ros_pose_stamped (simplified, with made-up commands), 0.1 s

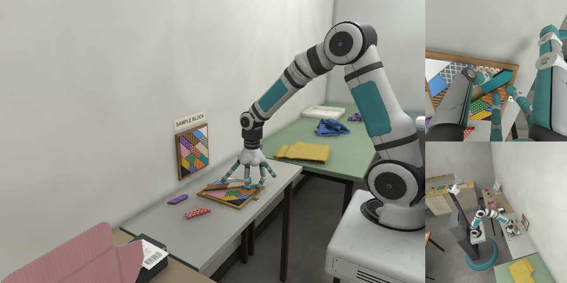R 525 -97 31, 0 1 -100, -71 70 1, 36, tips 0 -25 147, 105 -34 136, 17 22 147, -15 21 147, -105 -34 136. Base. Camera 48 778 542, 57 -76 -32, -81 -59 -4
pose: {position: {x: 0.5250, y: -0.0972, z: 0.0311}, orientation: {x: -0.386, y: 0.923, z: 0.006, w: 0.003}}
gripper: {position: 0.0364}
thumb: {thumb_x: 0.0000, thumb_y: -0.0252, thumb_z: 0.1471}
index: {index_x: 0.1047, index_y: -0.0340, index_z: 0.1363}
middle: {middle_x: 0.0169, middle_y: 0.0217, middle_z: 0.1471}
ring: {ring_x: -0.0149, ring_y: 0.0212, ring_z: 0.1471}
little: {little_x: -0.1046, little_y: -0.0340, little_z: 0.1365}
base: {forward: 0.0000, left: 0.0000, turn_left: 0.000}

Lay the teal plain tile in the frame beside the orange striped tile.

pose: {position: {x: 0.5258, y: -0.0969, z: 0.0342}, orientation: {x: -0.386, y: 0.923, z: 0.007, w: 0.003}}
gripper: {position: 0.0363}
thumb: {thumb_x: 0.0000, thumb_y: -0.0267, thumb_z: 0.1478}
index: {index_x: 0.1046, index_y: -0.0339, index_z: 0.1363}
middle: {middle_x: 0.0158, middle_y: 0.0205, middle_z: 0.1470}
ring: {ring_x: -0.0148, ring_y: 0.0209, ring_z: 0.1471}
little: {little_x: -0.1046, little_y: -0.0338, little_z: 0.1360}
base: {forward: 0.0000, left: -0.0001, turn_left: 0.000}
